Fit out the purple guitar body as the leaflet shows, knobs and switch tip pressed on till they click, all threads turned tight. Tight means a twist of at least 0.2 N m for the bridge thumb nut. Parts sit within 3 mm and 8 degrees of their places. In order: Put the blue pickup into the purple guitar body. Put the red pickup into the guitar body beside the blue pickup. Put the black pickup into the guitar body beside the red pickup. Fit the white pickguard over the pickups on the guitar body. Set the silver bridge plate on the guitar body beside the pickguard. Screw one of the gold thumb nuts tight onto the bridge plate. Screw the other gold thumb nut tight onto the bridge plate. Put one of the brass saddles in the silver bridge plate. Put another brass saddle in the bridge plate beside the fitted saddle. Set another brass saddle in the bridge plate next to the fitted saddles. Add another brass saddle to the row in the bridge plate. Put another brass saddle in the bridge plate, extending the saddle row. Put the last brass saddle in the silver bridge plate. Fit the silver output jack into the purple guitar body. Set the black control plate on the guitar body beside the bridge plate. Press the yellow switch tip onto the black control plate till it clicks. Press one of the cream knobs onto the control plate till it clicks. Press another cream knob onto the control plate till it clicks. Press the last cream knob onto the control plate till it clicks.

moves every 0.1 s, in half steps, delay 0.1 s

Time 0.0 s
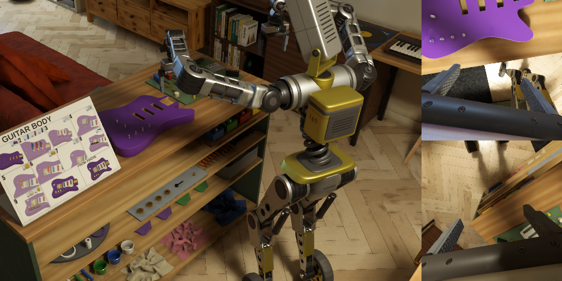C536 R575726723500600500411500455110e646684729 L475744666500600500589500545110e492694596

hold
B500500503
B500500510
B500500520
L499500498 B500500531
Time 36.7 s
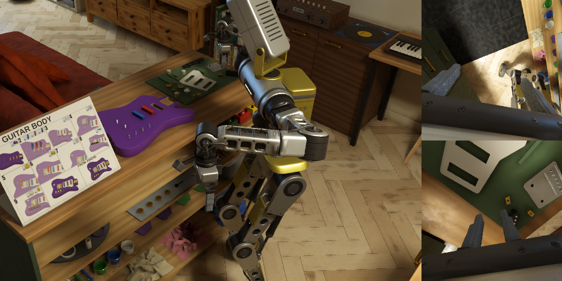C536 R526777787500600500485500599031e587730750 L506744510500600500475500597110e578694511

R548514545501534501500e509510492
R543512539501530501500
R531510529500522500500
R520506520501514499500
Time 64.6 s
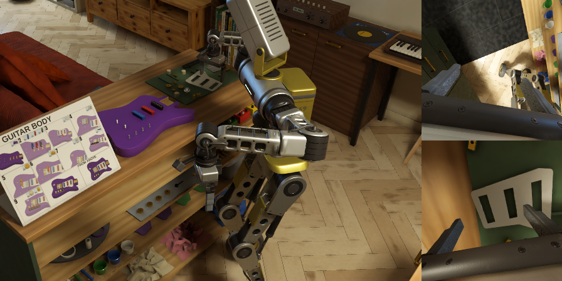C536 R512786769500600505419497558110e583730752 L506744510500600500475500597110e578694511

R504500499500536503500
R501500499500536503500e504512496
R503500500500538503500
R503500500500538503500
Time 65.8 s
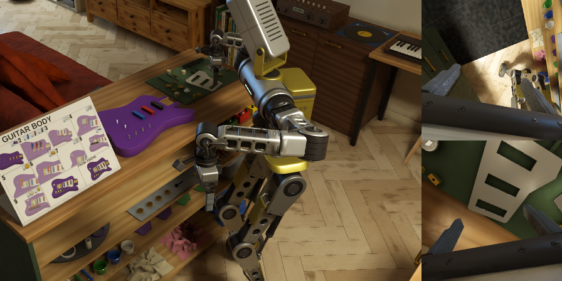C536 R515786769498600504492495600110e586735750 L506744510500600500475500597110e578694511

R504502499499536501500e508478500
R503500500497538503500
R503500500498538504500
R503500500500534503500
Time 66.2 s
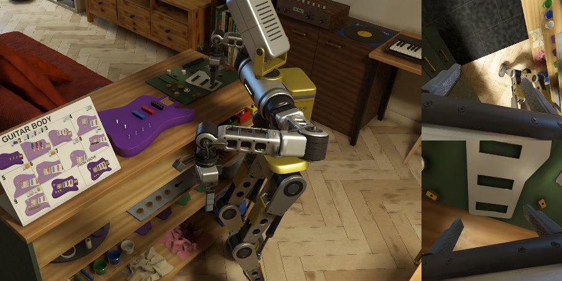C536 R516786769497600504521497598110e587733749 L506744510500600500475500597110e578694511

R503500500499528501500
R501500501499524501500
R501500501499522501500
R501500499500516500500
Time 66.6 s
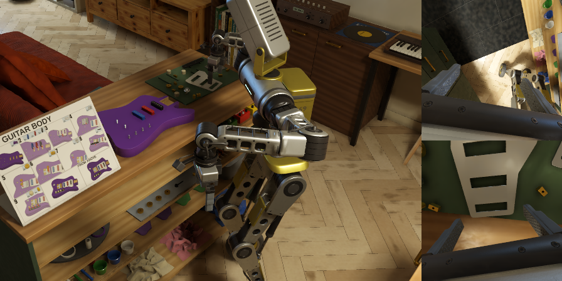C536 R516786769496600504541498591110e588734749 L506744510500600500475500597110e578694511

R501500499500508500500
hold
hold
hold
R499512501e499510499
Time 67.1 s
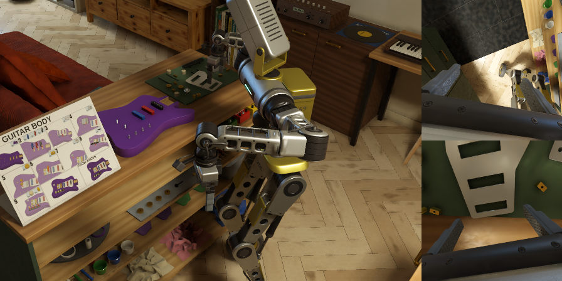C536 R516786769496600504547498588110e588734749 L506744510500600500475500597110e578694511

R499526501
R500538500e503496500
R500542500e501482504
R500536500e497484505
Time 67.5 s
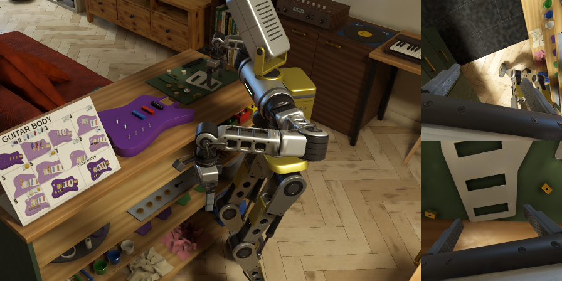C536 R516791769496600504547498588110e588734749 L506744510500600500475500597110e578694511

R500528500e498486504
R500516500
R501504501
R500500500
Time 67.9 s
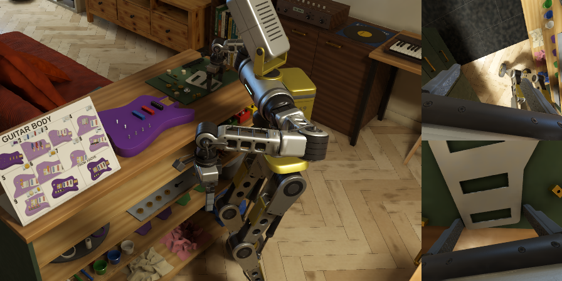C536 R516797769497600504546498589110e587732750 L506744510500600500475500597110e578694511

R500500500500500500490
R499500499
hold
hold
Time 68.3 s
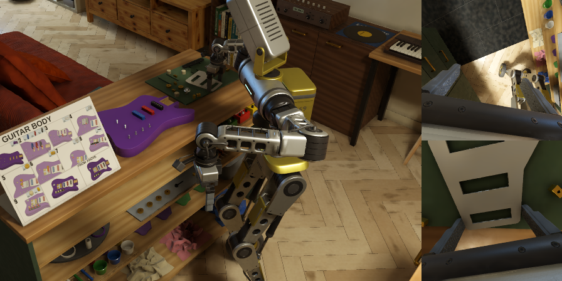C536 R516797769497600504546498589104e587731750 L506744510500600500475500597110e578694511

R500500500500500500495
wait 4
R501498501
hold
hold
hold
R500482500e500480503
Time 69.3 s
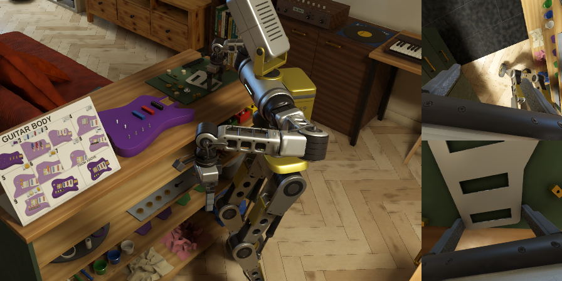C536 R516797769497600504546498589104e587731750 L506744510500600500475500597110e578694511

R499462501e500460506
R493444498
R482436495500502500500
R455442486500510500500
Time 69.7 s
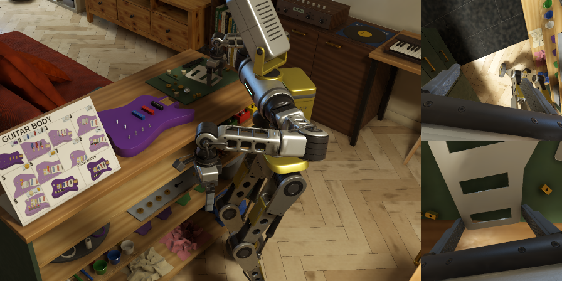C536 R515788769496600504547498588104e587725750 L506744510500600500475500597110e578694511

R426454478499516501500e440494535
R410464471497520500500e418502541
R406468464497522500500e406500539
R411470451500522500500e412496531
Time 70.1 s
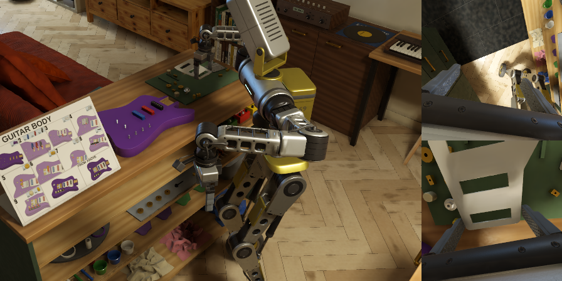C536 R499778764497600503558499582104e575724757 L506744510500600500475500597110e578694511

R417472437500520500500e411496523
R419474430499522501500e408494518
R423476426497522500500e405496510
R429480418497522500500e408496505
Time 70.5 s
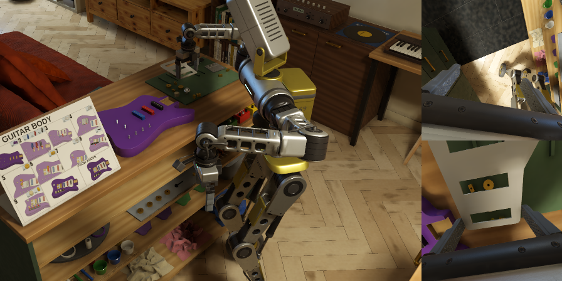C536 R480772750498600503570499571104e555722763 L506744510500600500475500597110e578694511

R435484413497522500500
R443490409497522500500
R447494405499522499500
R453496403500522500500
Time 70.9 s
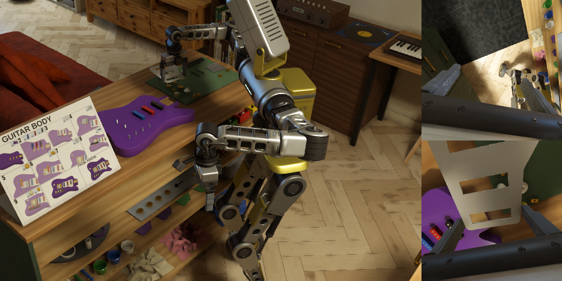C536 R467769730499600501581500558104e534721762 L506744510500600500475500597110e578694511

R459496400499522501500
R468498405497520500500 L500500500
R478500415499518499500
R484500434499514499500
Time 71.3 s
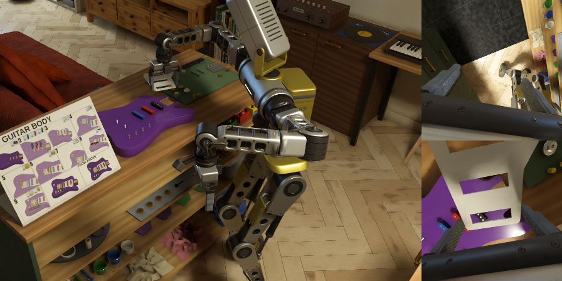C536 R459769709500600501589500545104e515720756 L506744510500600500475500597110e578694511

R488500454499510501500
R494498476
hold
R500500500
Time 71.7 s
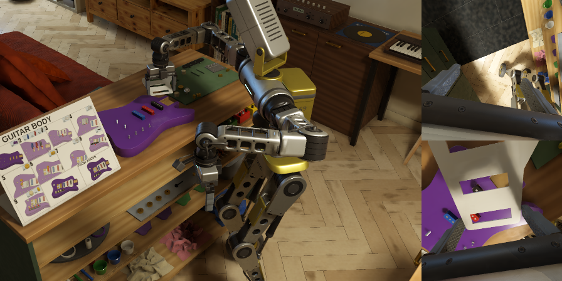C536 R457768700500600500592500539104e506720752 L506744510500600500475500597110e578694511

R500500500
R501500501
B500500492
B500500476
R500500503 L499500501 B500500459
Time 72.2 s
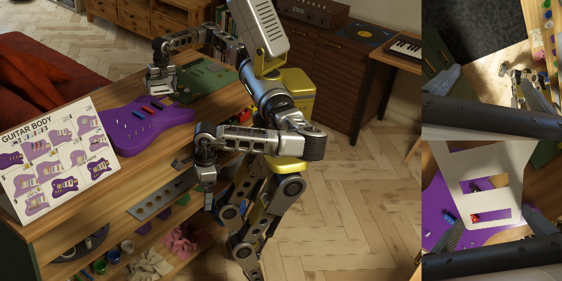C536 R458768702500600500593500538104e507720752 L504744511500600500477500597110e577694511

L497500503 B500500447
B500500438
R501500501 B500500434
B500500435
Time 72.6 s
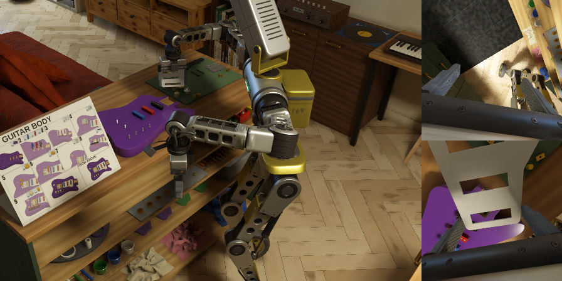C536 R470768721500600500598500522104e526720761 L483744524500600500494500600110e558694512

B500500441
L500500500 B500500451
B500500464
R498500499 L501500498 B500500481
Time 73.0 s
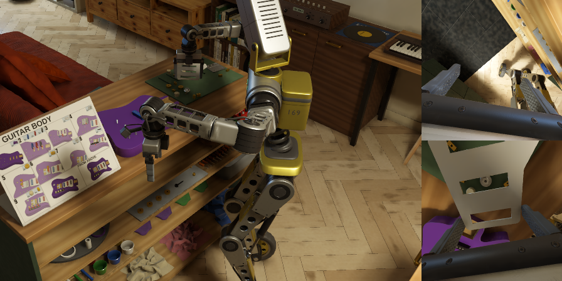C536 R486769737500600500600500505104e549720767 L465744541500600500511500599110e535694517

hold
R497498496501500498500 L502500496
hold
L500500500
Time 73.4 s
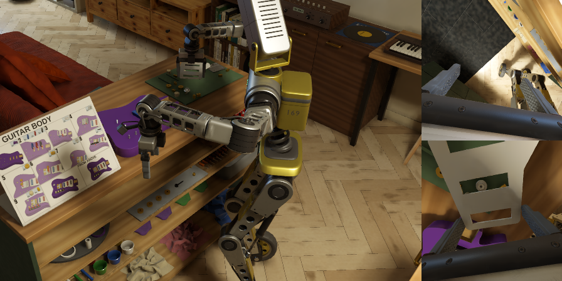C536 R488768738500600500600500503104e553720768 L464744543500600500513500599110e531694518

hold
hold
R490502488500504500500
R477506475500508500500
R462510461500512500500
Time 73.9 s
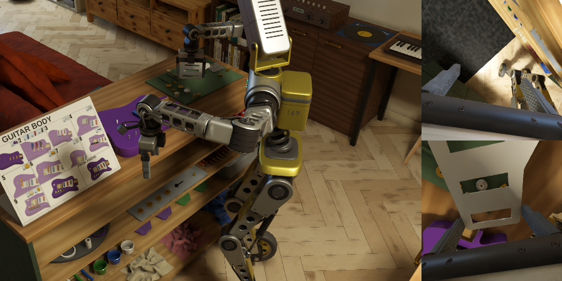C536 R487769737500600500600500502104e552720768 L464744543500600500513500599110e531694518

R452512449500518500500
R441516439500522500500
R436518432500522500500
R432516430502524501500
